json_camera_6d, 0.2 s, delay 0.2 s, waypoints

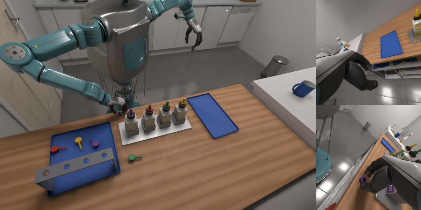R -222 37 854, -10 66 75, 94 -19 29, 28, tips 15 26 124, 24 68 125, 7 68 125. L 216 -398 958, -10 66 74, -81 -48 32, 46, tips 15 -16 124, 23 -77 125, 6 -77 126. Base. Camera 710, 10 -66 -75
{"right": {"position": [-0.222, 0.037, 0.854], "rotation": [-0.339, -0.727, 0.597, 0.936, -0.194, 0.295], "gripper": 0.028, "thumb": [0.015, 0.026, 0.124], "index": [0.024, 0.068, 0.125], "middle": [0.007, 0.068, 0.125]}, "left": {"position": [0.216, -0.398, 0.958], "rotation": [-0.573, 0.574, -0.585, -0.814, -0.482, 0.325], "gripper": 0.046, "thumb": [0.015, -0.016, 0.124], "index": [0.023, -0.077, 0.125], "middle": [0.006, -0.077, 0.126]}, "base": [0.000, 0.000, 0.000]}

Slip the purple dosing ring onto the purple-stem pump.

{"right": {"position": [-0.223, 0.044, 0.862], "rotation": [-0.329, -0.728, 0.601, 0.939, -0.186, 0.290], "gripper": 0.018, "thumb": [0.015, 0.031, 0.124], "index": [0.024, 0.064, 0.125], "middle": [0.007, 0.063, 0.125]}, "left": {"position": [0.215, -0.398, 0.958], "rotation": [-0.584, 0.570, -0.578, -0.806, -0.493, 0.329], "gripper": 0.045, "thumb": [0.015, -0.016, 0.124], "index": [0.024, -0.076, 0.125], "middle": [0.006, -0.077, 0.126]}, "base": [0.000, 0.000, 0.000]}
